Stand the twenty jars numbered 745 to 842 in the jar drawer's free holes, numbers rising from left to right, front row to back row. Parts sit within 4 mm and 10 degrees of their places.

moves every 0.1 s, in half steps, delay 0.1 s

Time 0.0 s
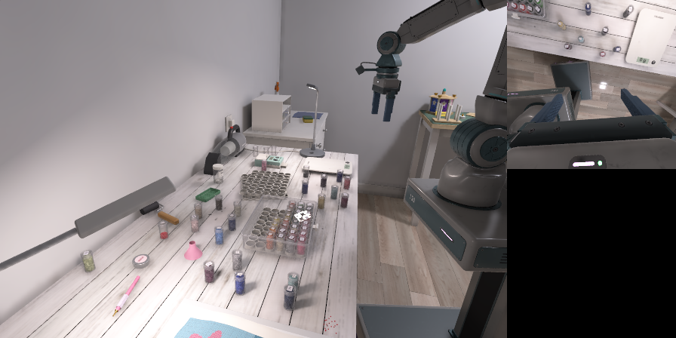C522 R609555510499600501504499600110e666464451

hold
R500494500
R500480500e500482500
R500464500e500464500
R500454500e500454500
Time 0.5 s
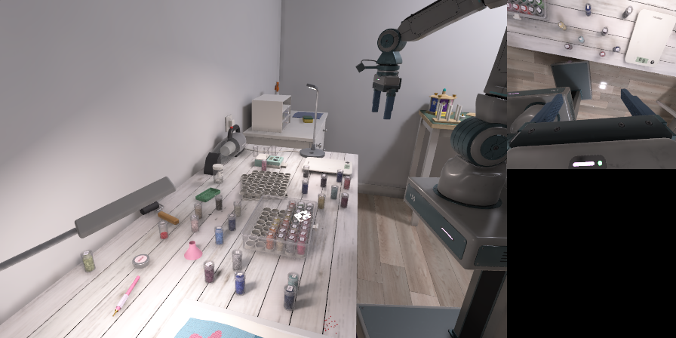C522 R609552510499600501504499600110e667463451

R500452500e502456499
R500456500e500456500
R500470500e496460502
Re496478500
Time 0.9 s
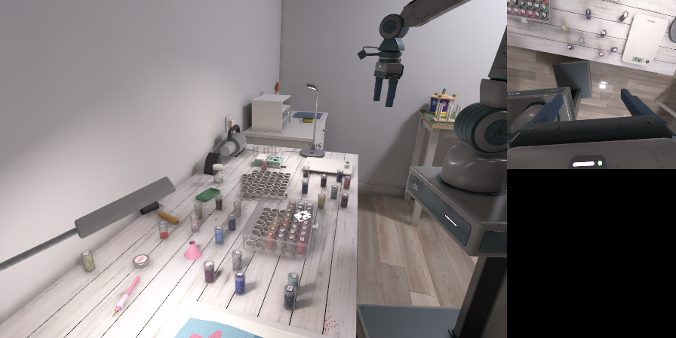C522 R609543510499600501504499600110e667453451

hold
hold
hold
hold
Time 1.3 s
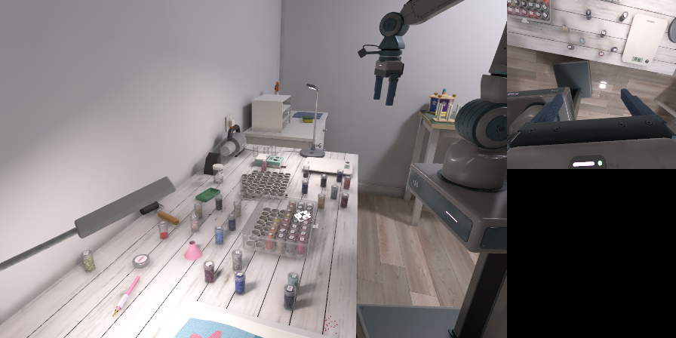C522 R609542510499600501504499600110e666451451

R477498498500502500460
R450498497501504502460
R421500497502506504460
R403498497500508504463
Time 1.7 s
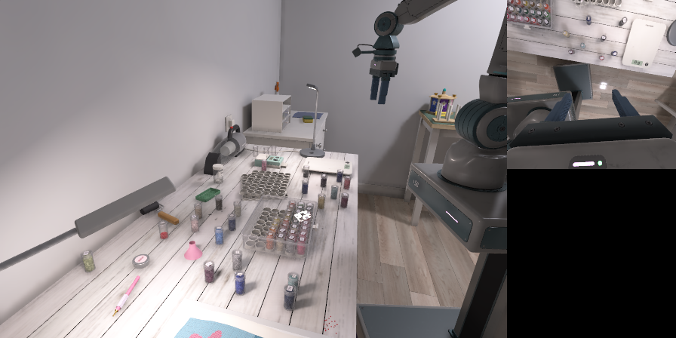C522 R604542510499600501506499600077e662450452

R394498495500510504500
R388498493501510506500
R389498495502512508500
R389498495502512508500
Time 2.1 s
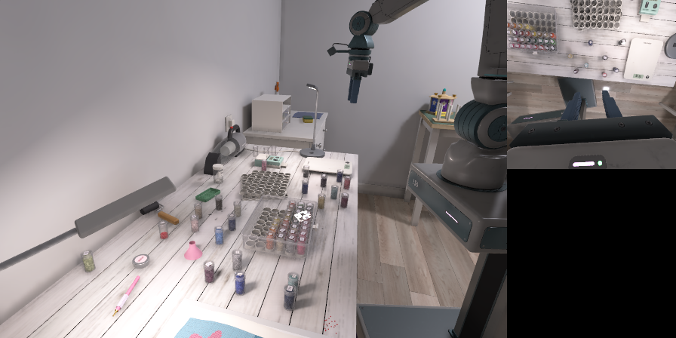C522 R580542508495600501513499599040e645450452

R389498495501514506500
R389498495501512506500
R389498495502512508500
R389498495502512508500
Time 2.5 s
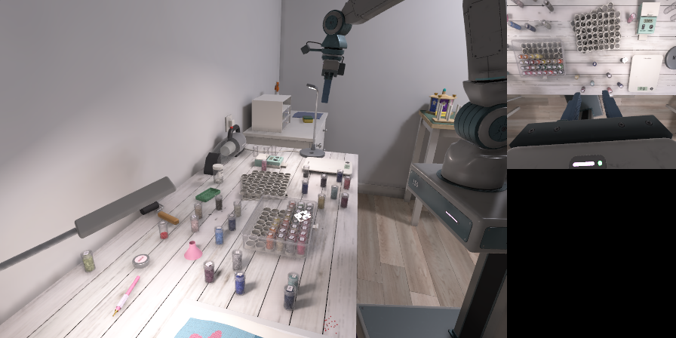C522 R556541507491600503522500597040e628453452

R394498495501510506500
R403498495501508506500
R423498496502506504500
R448498498502504504500e460520495
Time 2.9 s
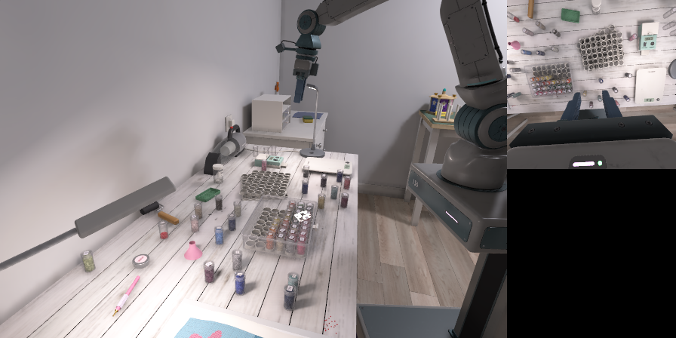C522 R537541506488599504529500596040e612459453

R473498499
hold
hold
hold
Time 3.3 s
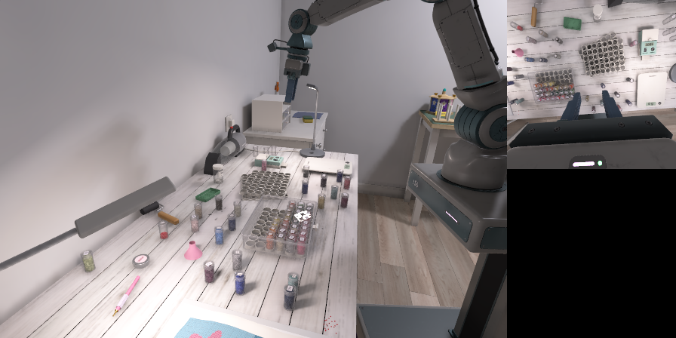C522 R530541505486599504530500595040e607462452

hold
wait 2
R505522502499500498500
R511548504
R517576508498500496500
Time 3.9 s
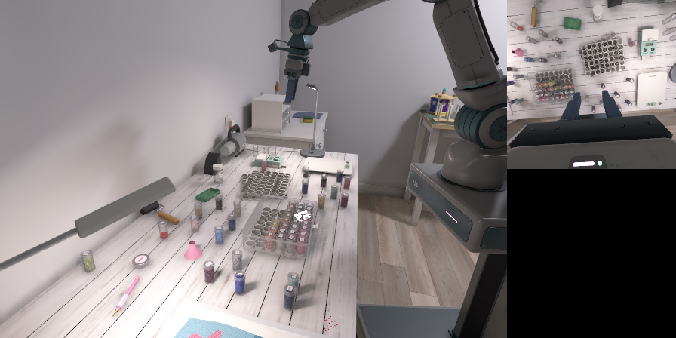C522 R530541505486599504530500595040e606462452

R520594510498498496500
R523604511497498495500
R525606510499498494500
R527606510499498494500
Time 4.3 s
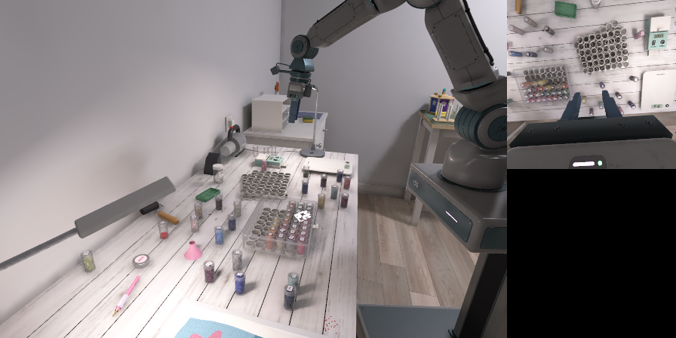C522 R534558507489599503530500595040e601465455

R527604510499498494500
R527604511497498493500
R528604513497498495500
R534604515497498495500e458542528
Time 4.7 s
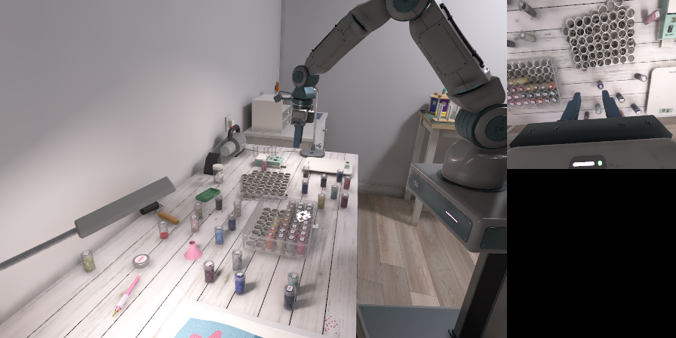C522 R539580509494600502528500596040e593472459

R535600514499500494500e461544529
R533590513500500496500e467542533
R528578513498498496500
R519556509
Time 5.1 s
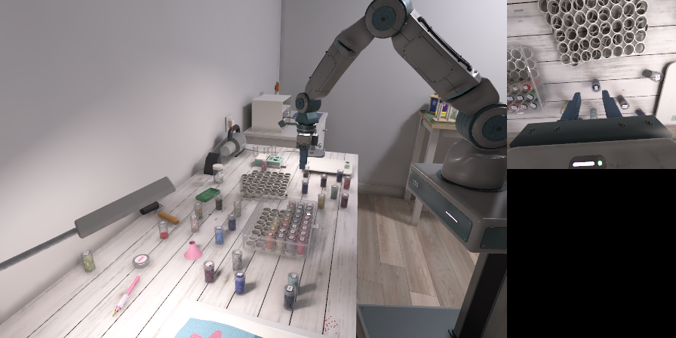C522 R546602512498600501528500596040e585481466

R509536505
R503518501
R502510499
hold
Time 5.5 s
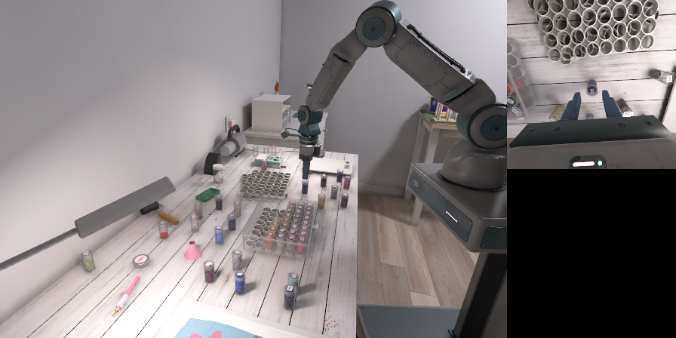C522 R549613514500600500527500596040e582485470

hold
hold
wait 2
R501508502
R499518503
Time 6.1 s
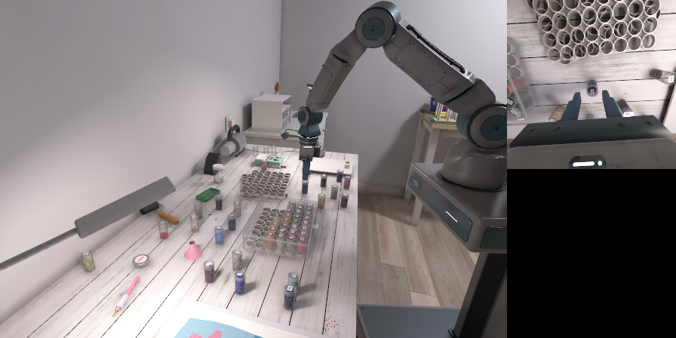C522 R549613514499600500527500596040e582486471

R499522503
R501518502
R503512501
R500506500
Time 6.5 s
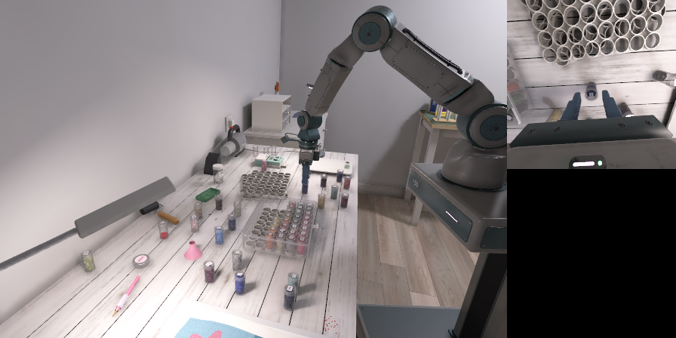C522 R549618515499600500527500596040e581488472

hold
hold
R500500500500500500483
hold
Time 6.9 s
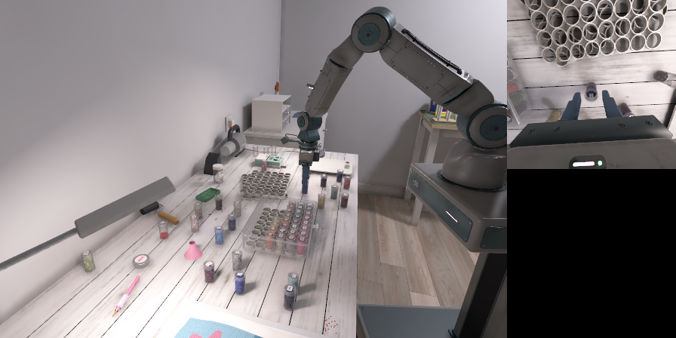C522 R549618515499600500527500596040e581489473

hold
hold
R500498500
R500480500500500500496
R498458496
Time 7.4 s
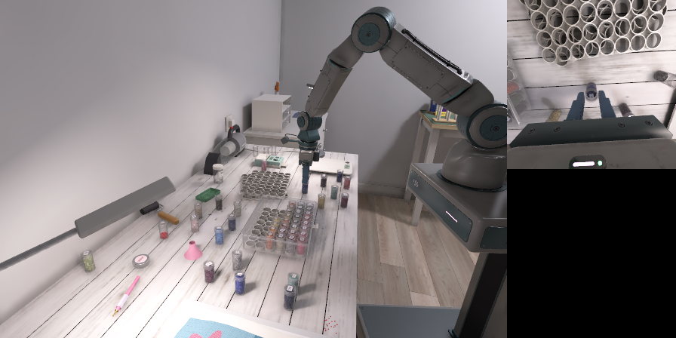C522 R549618515500600500527500596026e581489473

R493432486
R484418470
R468428446
R455448428
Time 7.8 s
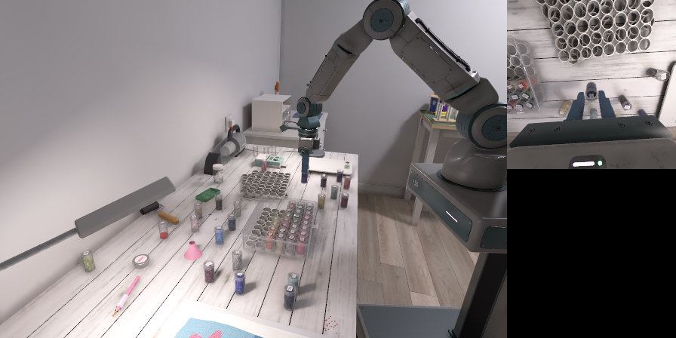C522 R547603510499600500527500596026e585481467

R446474417e495492432
R443490412
R443500407
R444500409
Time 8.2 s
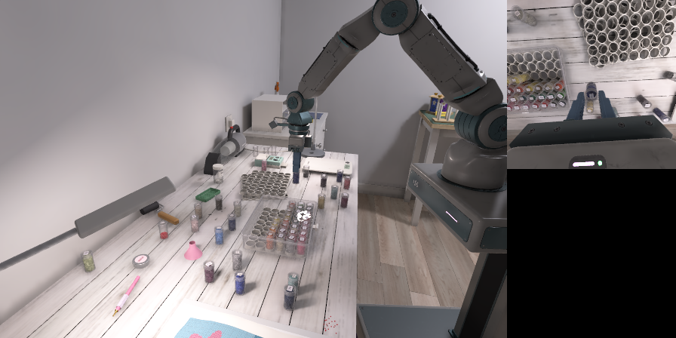C522 R536598492500600500527500596026e585478453

R444500409
R444500409
R444502409
R445502411
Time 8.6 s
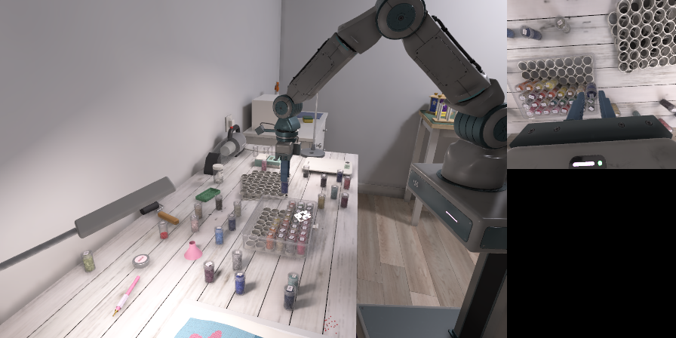C522 R524598473500600500527500596026e582481442

R448506418
R457512432
R472514454
R484514475
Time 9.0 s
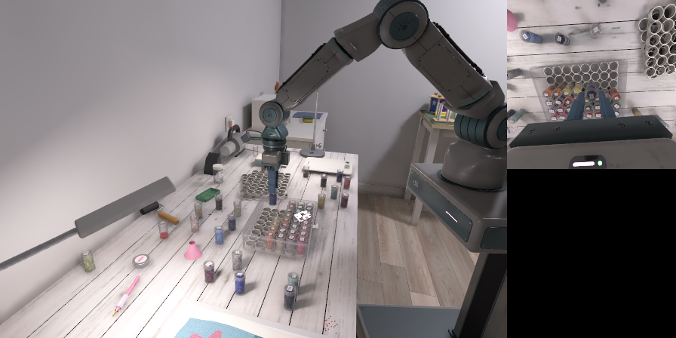C522 R514600457500600500527500596026e579486433

R492512488
R496510497
R500504500
hold
